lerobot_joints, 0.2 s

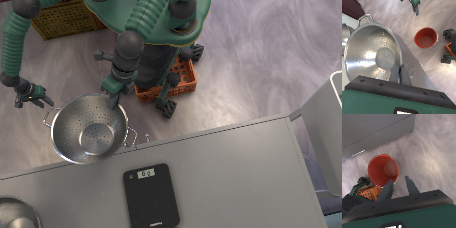R joints 18 68 6 68 7 45 -53, 594 -279 546, 3 19 -98, 54 -83 -14, 40. L joints 54 5 56 99 6 51 -105, 542 163 970, 45 -16 -88, -86 19 -48, 7. Torso joints 422. Camera 718 469 1857, -25 -13 -96, -43 90 -1
{"right_j1.pos": 17.6, "right_j2.pos": 68.2, "right_j3.pos": 6.3, "right_j4.pos": 68.3, "right_j5.pos": 7.2, "right_j6.pos": 44.9, "right_j7.pos": -52.6, "right_grip.pos": 37, "left_j1.pos": 54.0, "left_j2.pos": 4.7, "left_j3.pos": 56.0, "left_j4.pos": 99.2, "left_j5.pos": 6.2, "left_j6.pos": 50.8, "left_j7.pos": -105.0, "left_grip.pos": 6, "t1.pos": 421.6}

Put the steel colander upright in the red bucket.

{"right_j1.pos": 18.4, "right_j2.pos": 68.5, "right_j3.pos": 6.3, "right_j4.pos": 67.7, "right_j5.pos": 7.1, "right_j6.pos": 45.4, "right_j7.pos": -53.3, "right_grip.pos": 37, "left_j1.pos": 57.6, "left_j2.pos": 7.5, "left_j3.pos": 63.6, "left_j4.pos": 107.0, "left_j5.pos": 4.4, "left_j6.pos": 43.2, "left_j7.pos": -107.0, "left_grip.pos": 0, "t1.pos": 421.9}
